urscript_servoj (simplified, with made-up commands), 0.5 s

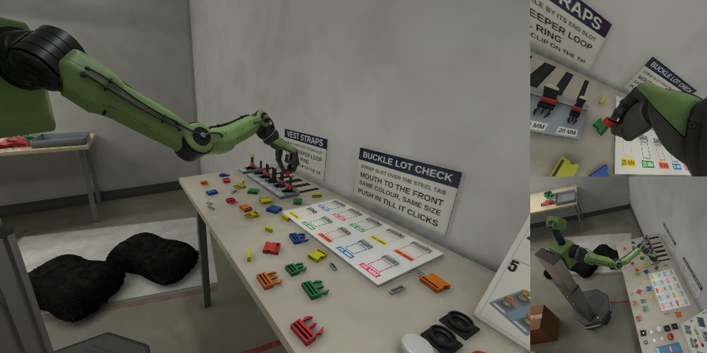R joints 38 37 59 -73 45, 584 -577 140, 1 -7 -100, 46 -89 6, 5, tips 15 36 124, 24 54 126, 6 57 125, -10 43 55. Torso joints 751. Base. Camera -370 -767 439, 91 27 -32, 28 -96 1
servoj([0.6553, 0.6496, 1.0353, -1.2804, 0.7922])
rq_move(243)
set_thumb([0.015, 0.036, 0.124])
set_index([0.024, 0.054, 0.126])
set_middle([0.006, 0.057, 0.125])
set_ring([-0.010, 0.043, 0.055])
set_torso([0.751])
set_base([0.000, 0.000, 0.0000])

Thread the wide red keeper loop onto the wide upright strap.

servoj([0.6606, 0.6480, 1.0253, -1.2751, 0.7891])
rq_move(255)
set_thumb([0.017, 0.051, 0.119])
set_index([0.021, 0.044, 0.122])
set_middle([0.006, 0.052, 0.122])
set_ring([-0.010, 0.042, 0.056])
set_base([0.049, 0.002, 0.0761])
